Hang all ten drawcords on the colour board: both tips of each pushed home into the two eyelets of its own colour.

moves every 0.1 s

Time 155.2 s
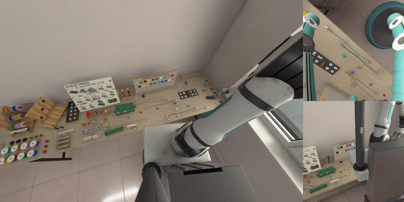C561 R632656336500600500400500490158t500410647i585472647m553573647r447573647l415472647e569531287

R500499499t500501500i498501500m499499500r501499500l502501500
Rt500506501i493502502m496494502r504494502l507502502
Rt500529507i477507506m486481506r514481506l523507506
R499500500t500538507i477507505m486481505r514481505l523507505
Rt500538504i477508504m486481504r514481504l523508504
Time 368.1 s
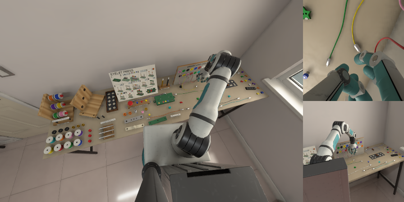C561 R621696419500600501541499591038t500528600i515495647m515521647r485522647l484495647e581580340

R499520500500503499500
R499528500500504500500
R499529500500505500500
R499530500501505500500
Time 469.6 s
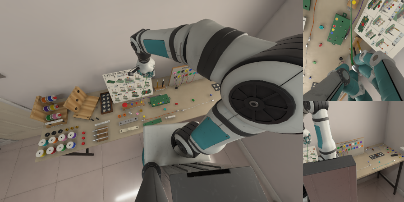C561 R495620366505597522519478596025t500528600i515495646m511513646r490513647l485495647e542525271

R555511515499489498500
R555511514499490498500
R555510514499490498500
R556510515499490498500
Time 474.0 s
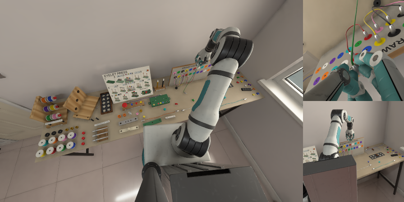C561 R602652427497599510472489595025t500528600i515495646m511513646r490513647l485495647e569557330

hold
R497501508498500499500
R494503517495500498500
R493507521495499498500
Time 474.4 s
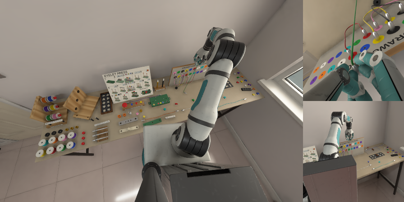C561 R600654432499600506472494596025t500528600i515495646m511513646r490513647l485495647e569562335

R495509518496499499500
R497509510
R499508502
R500504499
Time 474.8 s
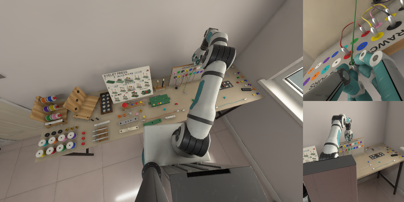C561 R599658436499600503471497596025t500528600i515495646m511513646r490513647l485495647e569570340

R500501499
hold
hold
hold
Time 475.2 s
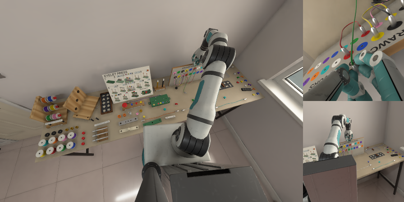C561 R599658436499600503471497596025t500528600i515495646m511513646r490513647l485495647e569570340

hold
Rm506508499r494508500
hold
Rm506508499r494508499
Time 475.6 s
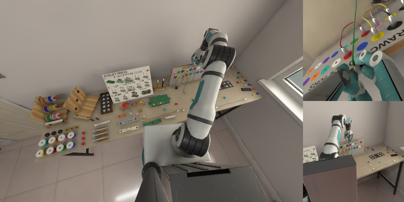C561 R599658436499600503471497596035t500528600i515495646m515519645r485519647l485495647e569570340

Rm506508500r495506500
Rm501503501r499502500
Rm499500502r501500501
hold
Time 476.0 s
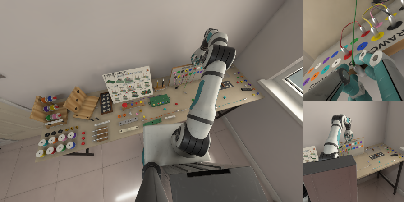C561 R599658436499600503471497596040t500528600i515495646m517523646r484522647l485495647e569570340

Rr501499500
Rm499499500
hold
Rm499500500
hold
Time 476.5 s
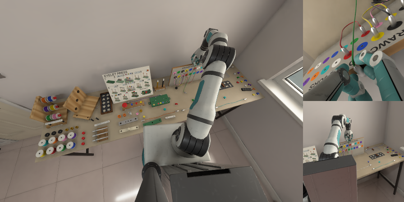C561 R599658436499600503471497596038t500528600i515495646m516522646r484522647l485495647e569570340

hold
R500500498503500501500
R500500497506499502500
R500500497508499502500
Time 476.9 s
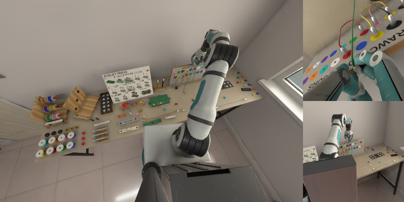C561 R599659436497600509470491595038t500528600i515495646m516522646r484522647l485495647e569567338

R500501497509499502500
R500501497510499503500
R500501498510499503500
R500501498509499503500
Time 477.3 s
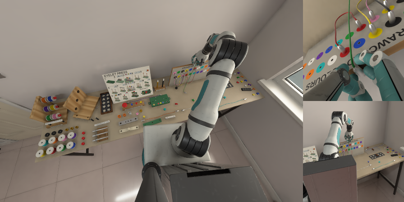C561 R599660436493597523470476592038t500528600i515495646m516522646r484522647l485495647e570561333

R500501498507499502500
R500500498504499501500
hold
hold
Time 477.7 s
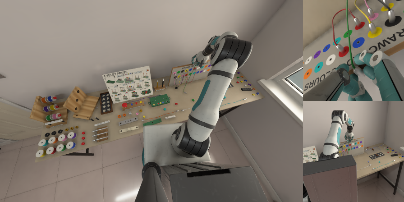C561 R599660436491596528469471591038t500528600i515495646m516522646r484522647l485495647e570559331

Ri489504498m496495500r504495500l511504497
Ri485505493l515505493
Ri484505492l516505492
Rm498497500r502496499
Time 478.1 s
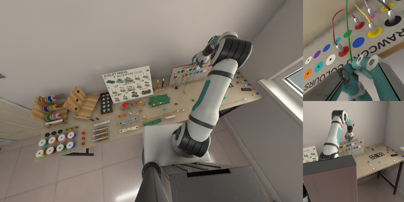C561 R599660436491596528469471591033t500528600i508498645m513518647r487518647l492499644e570559331

Ri488503492m497495500r503495499l518504487
Ri482505486m496494498r504494498
Ri481504487m495493498r505495498
Ri481502486m495493496r506496497
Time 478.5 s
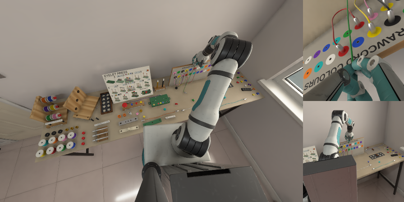C561 R599660436491596528469471591029t500528600i507500644m513517648r487515647l493500644e570559331

Ri481501486m494493495r506498497
R500500498500500500500
hold
R500500499
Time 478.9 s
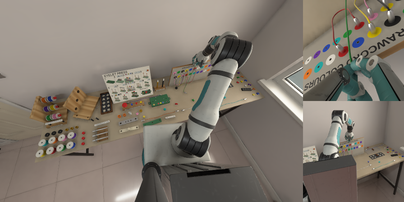C561 R599660436491596528469471591028t500528600i505499643m513514646r488514646l494500643e570558331

hold
hold
R501494495501500500500
R503489489503501501500
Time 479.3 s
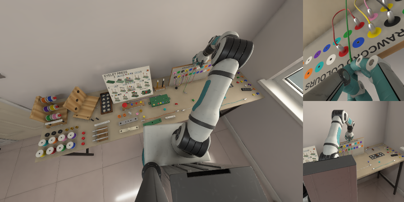C561 R600659434490595529470470590028t500528600i505499643m513514646r488514646l494500643e570558330

R506489476505501502500
R509495465507502502500
R511503461508502504500
R512511463507502506500
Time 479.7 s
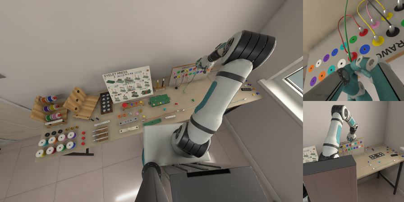C561 R604658421487591539474459587028t500528600i505499643m513514646r488514646l494500643e571548321

R510524476504501509500
R507536491500501511500
R505542499497500512500
R503542502497500512500
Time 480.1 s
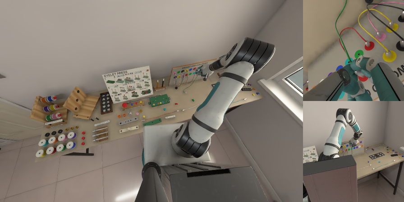C561 R606674417472588538482456588028t500528600i505499643m513514646r488514646l494500643e579555323

R502541503497500512500
R499539505497500510500
R495533511498500506500
R490526515
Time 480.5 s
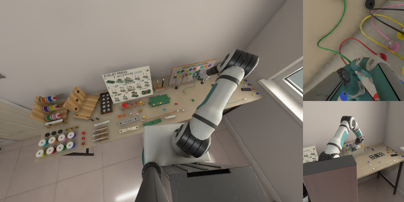C561 R605690421461585535487458590028t500528600i505499643m513514646r488514646l494500643e586571332

R489516516500500501500
R492507514
R496501508
hold
